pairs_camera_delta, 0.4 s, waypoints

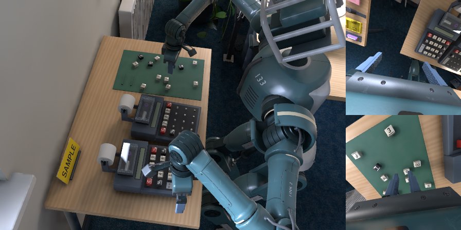R -5 -197 1534, -6 61 79, -29 75 -60, 25. L 15 199 982, -6 61 79, -4 -80 60, 110. Base. Camera 1963, 7 -61 -79

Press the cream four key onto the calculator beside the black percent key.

R: position x=-3 y=-47 z=+70 rotation rx=+1.6 ry=-11.5 rz=-15.2 | L: position x=+0 y=+0 z=+0 | base forward=+0 left=+0 turn_left=+0.0
